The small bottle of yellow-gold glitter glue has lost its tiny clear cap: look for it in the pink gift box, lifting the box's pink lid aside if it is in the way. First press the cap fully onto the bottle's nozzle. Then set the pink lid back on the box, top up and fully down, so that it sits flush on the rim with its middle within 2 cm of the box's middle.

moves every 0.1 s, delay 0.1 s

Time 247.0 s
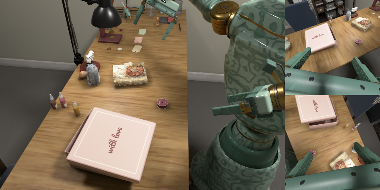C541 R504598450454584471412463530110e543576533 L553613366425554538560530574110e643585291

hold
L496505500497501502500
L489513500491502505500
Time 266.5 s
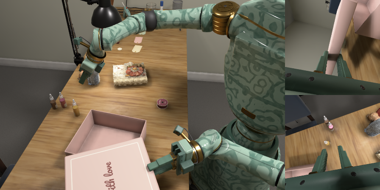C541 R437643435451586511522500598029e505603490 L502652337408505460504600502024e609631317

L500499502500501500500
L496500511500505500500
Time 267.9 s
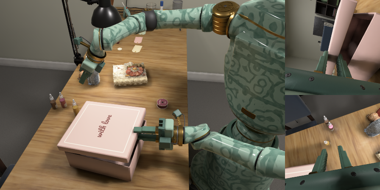C541 R437643435451586511522500598029e505603490 L491654375401506512506600499024e596625325

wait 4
L501499499
hold
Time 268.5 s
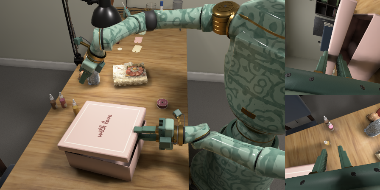C541 R437643435451586511522500598029e505603490 L491654375401506512506600499024e597625325

hold
hold
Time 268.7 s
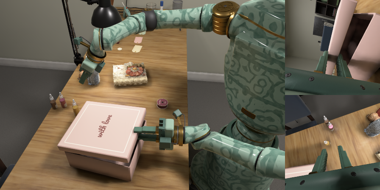C541 R437643435451586511522500598029e505603490 L491654375401506512506600499024e597625324

L501506500499500499500
L502511500
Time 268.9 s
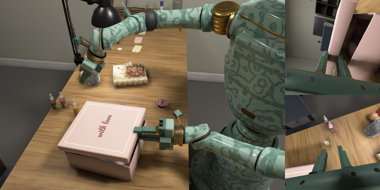C541 R437643435451586511522500598029e505603490 L491655375401507512507600498024e597625325

L503511500499501498500
L503507499499501498500
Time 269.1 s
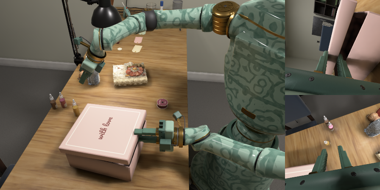C541 R437643435451586511522500598029e505603490 L491657375401508512508600498024e597626325

L504503498499500498500
L505503499500500498510
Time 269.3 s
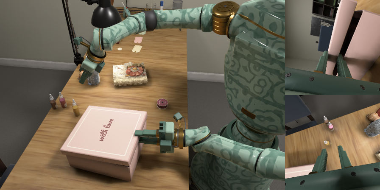C541 R437643435451586511522500598029e505603490 L492659374401510512510599497024e597625325

L504500499500500499506
L503497500500500500503
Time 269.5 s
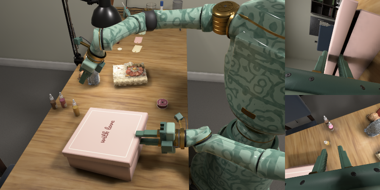C541 R437643435451586511522500598029e505603490 L493659374401511512511599497033e597625324

L505498499
L507499498
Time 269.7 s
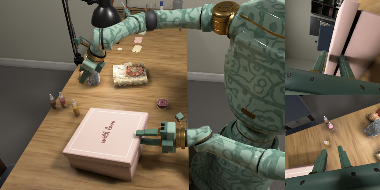C541 R437643435451586511522500598029e505603490 L493658374401511512511599497034e598625323

L505502499500500499500
L502506500499500498509
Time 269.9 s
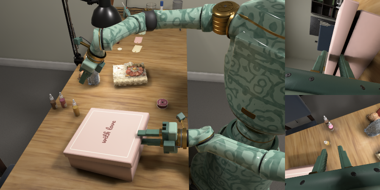C541 R437643435451586511522500598029e505603490 L495659374401511512511599497032e598625322

L500508501499500497500
L500515501499500495510
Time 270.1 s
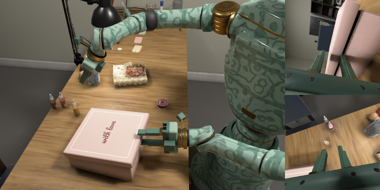C541 R438643436451586511522500598029e505602490 L495660374402513512513599496042e598624322

L498509500499500495500
L499507501499500495506
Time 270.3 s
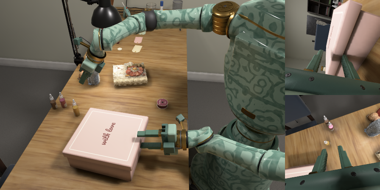C541 R437644435451586511522500598029e505603490 L494662374402516512516599495050e598625323

L499506501498500495500
L499505501498500494500
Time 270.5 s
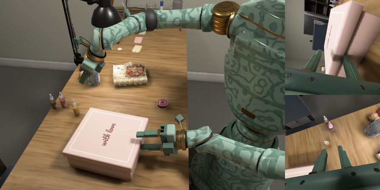C541 R438643435451586511522500598029e505603490 L494664374403520512519598495056e597624323

L500503500
hold
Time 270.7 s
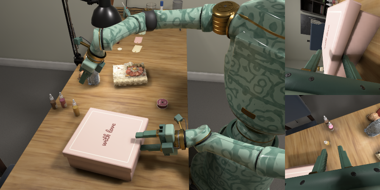C541 R437643435451586511522500598029e505603490 L494665374404524511523597493056e596622324

hold
hold
L508498498500500499500
